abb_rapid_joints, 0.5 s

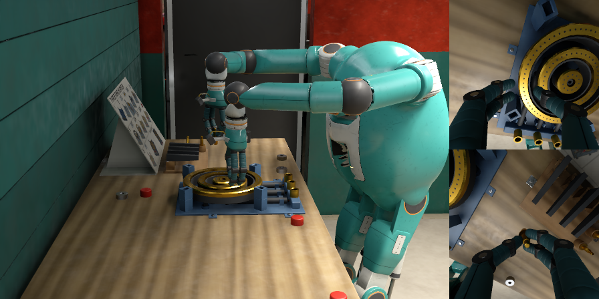R joints 78 58 -57 96 87 -97 123, 487 -213 133, 1 -1 -100, 36 -93 1, 1, tips 0 -10 145, 12 10 147, -12 5 145. L joints 89 46 -73 71 -87 84 -52, 571 162 102, 2 -8 -100, -9 -99 8, 29, tips 0 24 146, 12 -23 147, -12 -23 146. Torso joints 481. Base. Camera 1129 1587 628, -34 -90 -28, -94 35 0
T_ROB_R: MoveAbsJ [78.5,58.0,-57.1,96.4,86.6,-97.2,122.9], vmax, fine, tool0;
T_ROB_R: g_MoveTo 0.7;
T_ROB_R: Set_thumb [0.0,-10.0,145.0];
T_ROB_R: Set_index [11.5,10.4,147.3];
T_ROB_R: Set_middle [-11.5,5.1,145.1];
T_ROB_L: MoveAbsJ [88.8,46.0,-72.8,70.6,-86.7,83.7,-52.3], vmax, fine, tool0;
T_ROB_L: g_MoveTo 29.3;
T_ROB_L: Set_thumb [0.0,23.8,145.5];
T_ROB_L: Set_index [11.5,-22.6,146.8];
T_ROB_L: Set_middle [-11.5,-22.7,146.4];
Set_torso [481.0];
Set_base [0.0,0.0,0.0];

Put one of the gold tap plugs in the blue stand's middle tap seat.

T_ROB_R: MoveAbsJ [83.3,44.6,-60.3,101.5,86.1,-98.2,124.0], vmax, fine, tool0;
T_ROB_R: g_MoveTo 0.2;
T_ROB_R: Set_thumb [0.0,-7.0,143.9];
T_ROB_R: Set_index [11.5,5.9,145.4];
T_ROB_R: Set_middle [-11.5,5.5,145.0];
T_ROB_L: MoveAbsJ [88.6,45.9,-72.8,70.5,-86.7,83.6,-52.4], vmax, fine, tool0;
T_ROB_L: g_MoveTo 29.6;
T_ROB_L: Set_thumb [0.0,24.2,145.6];
T_ROB_L: Set_index [11.5,-22.7,146.8];
T_ROB_L: Set_middle [-11.5,-22.4,146.4];
